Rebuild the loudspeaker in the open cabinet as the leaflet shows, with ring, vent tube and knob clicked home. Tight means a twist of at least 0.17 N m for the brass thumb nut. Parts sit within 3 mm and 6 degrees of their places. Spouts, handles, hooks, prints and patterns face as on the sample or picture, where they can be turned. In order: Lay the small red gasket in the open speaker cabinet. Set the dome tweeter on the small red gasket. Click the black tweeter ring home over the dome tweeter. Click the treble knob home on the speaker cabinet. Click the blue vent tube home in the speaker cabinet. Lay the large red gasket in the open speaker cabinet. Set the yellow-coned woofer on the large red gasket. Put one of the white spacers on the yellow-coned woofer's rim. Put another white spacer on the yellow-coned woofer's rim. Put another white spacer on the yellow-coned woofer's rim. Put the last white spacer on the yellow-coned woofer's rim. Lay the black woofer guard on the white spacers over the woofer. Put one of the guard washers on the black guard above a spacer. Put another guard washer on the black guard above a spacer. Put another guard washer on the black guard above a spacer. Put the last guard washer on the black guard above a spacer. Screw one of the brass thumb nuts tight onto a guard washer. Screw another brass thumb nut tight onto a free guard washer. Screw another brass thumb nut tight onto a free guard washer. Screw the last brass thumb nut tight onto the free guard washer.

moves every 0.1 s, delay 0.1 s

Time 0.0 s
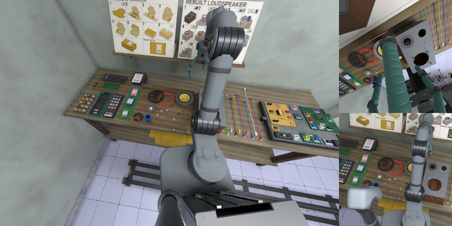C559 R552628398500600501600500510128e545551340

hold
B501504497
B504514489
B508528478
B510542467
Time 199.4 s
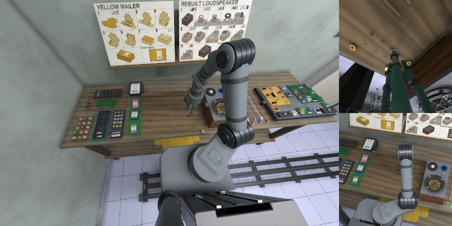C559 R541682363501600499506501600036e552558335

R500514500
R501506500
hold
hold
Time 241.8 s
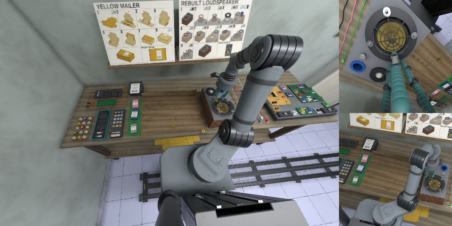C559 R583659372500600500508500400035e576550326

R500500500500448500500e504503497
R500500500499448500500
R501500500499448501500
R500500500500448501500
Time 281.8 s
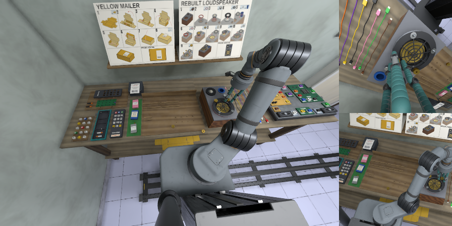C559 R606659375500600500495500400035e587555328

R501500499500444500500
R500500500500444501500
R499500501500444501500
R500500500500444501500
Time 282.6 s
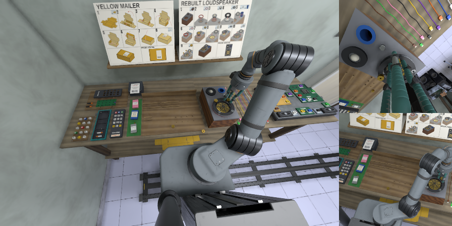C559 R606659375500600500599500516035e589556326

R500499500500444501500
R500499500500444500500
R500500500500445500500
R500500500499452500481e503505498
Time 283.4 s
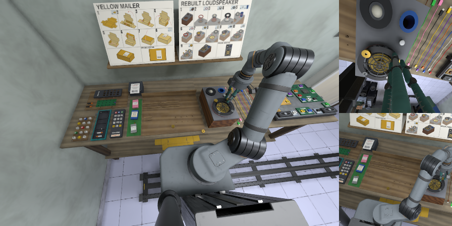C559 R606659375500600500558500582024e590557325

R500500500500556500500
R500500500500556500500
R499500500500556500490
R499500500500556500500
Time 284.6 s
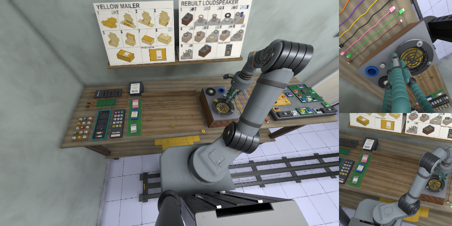C559 R606659375500600500505500400023e588555328

R499500501500524500500
R499500501500523499500
R499500501500523499500
R499500501500523500500
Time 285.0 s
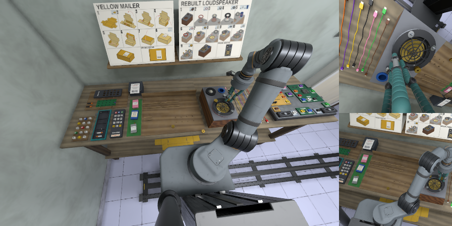C559 R606659374500600500468500405023e587555328

R499500501500523500500
R499500501500522500500
R500500500500497500500
hold
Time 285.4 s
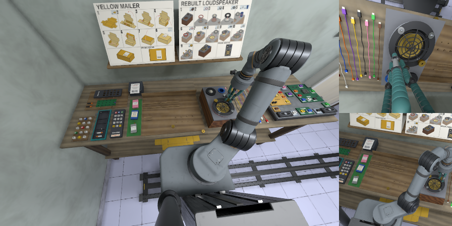C559 R606659374500600500442500418023e587554328

hold
hold
hold
R500500500500504500500
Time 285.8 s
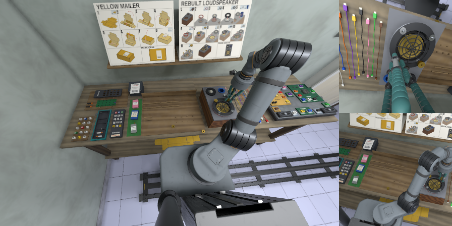C559 R606659374500600500451500413023e587554328

R500500500500509500500
R500500500500512500500
R500500500500512500500
R500500500500508500500
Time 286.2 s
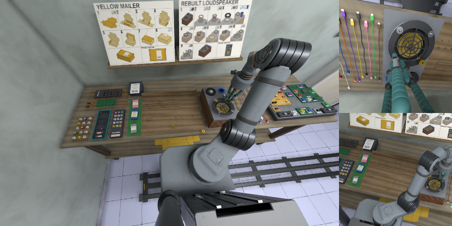C559 R606659374500600500439500421023e587554328

hold
hold
R500500500500501500510
hold
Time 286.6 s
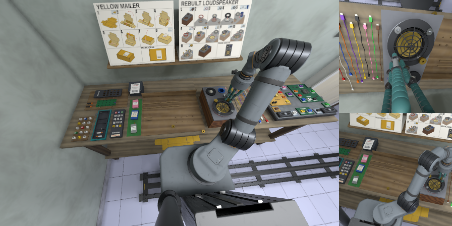C559 R606659374500600500437500422023e587554328

hold
hold
hold
hold
R500494500
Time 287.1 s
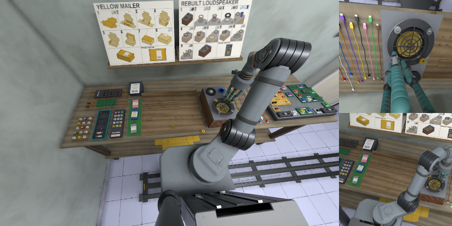C559 R606659374500600500437500423033e587554328

R499488499500498500500
R496481496500493500500
R492476492500486500500
R486477486500476500500
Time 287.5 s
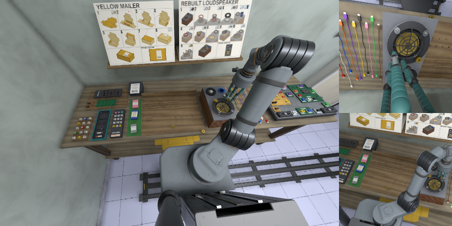C559 R604652373500600501446500416033e584551324

R482482480499466500500
R478487476499459500500
R475491474499454501500
R473496473499452501500
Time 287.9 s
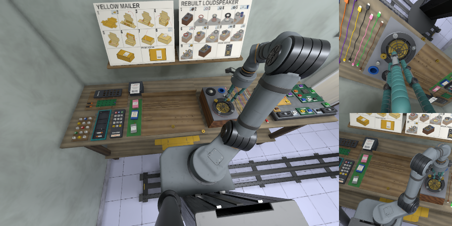C559 R595646363501600501501501400033e579546312

R473499473499452501500
R474502473499451501500e495495473
R475504473499452501500e497496474
R474507472499452501500e497496477
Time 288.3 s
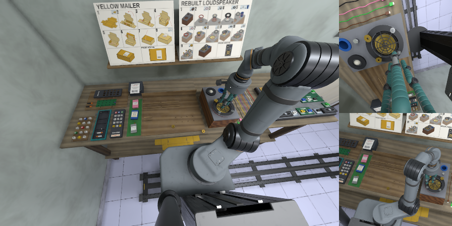C559 R585646353501600500561500420033e576543303

R474510473499452501500
R473514473499452501500
R475516473499453501500
R476521474499455501500e503502492
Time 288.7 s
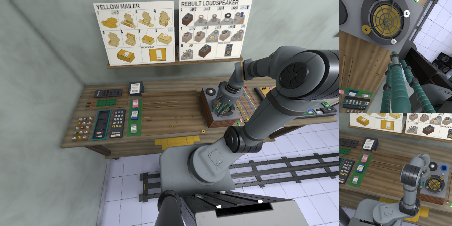C559 R574651341501600501598499480033e574542294

R478527476499458501500e504505500
R483532480499468501500e498507510
R487537486500477502500e494510520
R491543494500487502500
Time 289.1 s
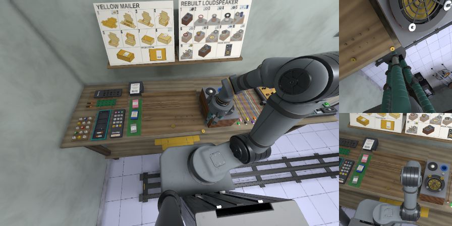C559 R565665331501600500592499539033e573545296

R496547497500494501500
R499544499
R500535500
R500523500
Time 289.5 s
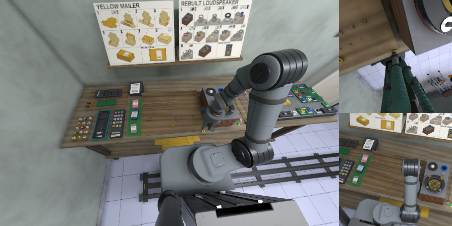C559 R564684330500600500590500544033e568554313

R500514500
hold
R501502500e504506482
hold
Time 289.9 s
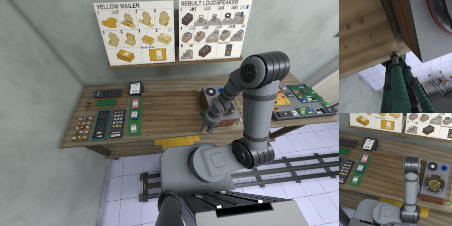C559 R564687330500600500590500544033e568557313

R500499498
hold
hold
hold
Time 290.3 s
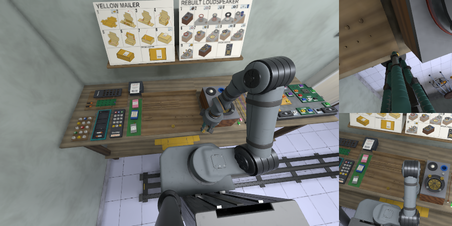C559 R564687330500600500590500544033e569557311

hold
hold
hold
hold
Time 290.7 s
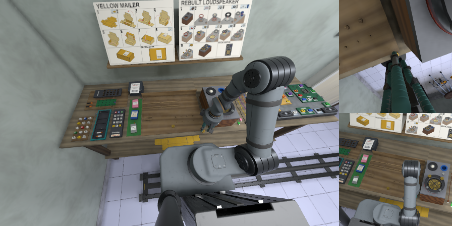C559 R564687330500600500590500544033e569557312

hold
hold
hold
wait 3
R500505500
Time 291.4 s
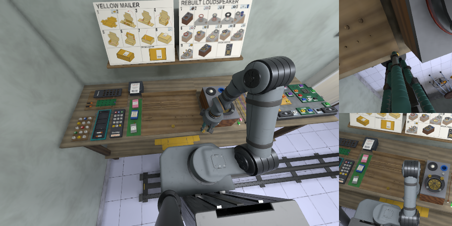C559 R564687330500600500590500544033e569557312

R501511500
R501514501
R500514501
R500512500
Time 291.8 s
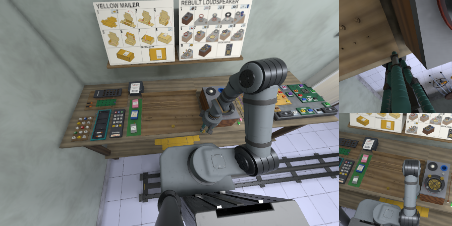C559 R564691330500600500590500543033e568560315

R500510500
R500508501
R500506500
R500504500
